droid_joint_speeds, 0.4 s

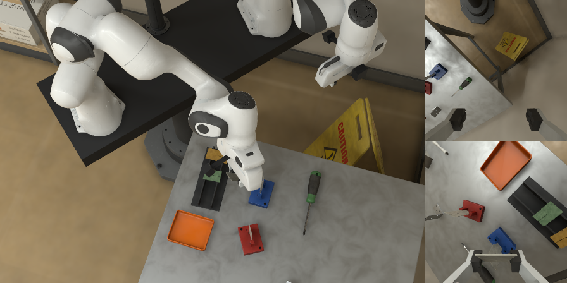R joints 41 6 -14 122 -27 47 -40, 600 -140 160, 29 -26 -92, -95 5 -31, 36. L joints 15 -8 -2 111 0 77 13, 566 245 321, 0 0 -100, 0 100 0, 80. Camera 1180 -481 1869, -38 18 -91, 53 84 -5

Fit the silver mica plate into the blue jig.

[0.37, 0.26, -0.18, -0.34, -0.35, 0.38, -0.19, 0.68, 0.00, 0.00, 0.00, 0.00, 0.00, 0.00, 0.00, 0.00]
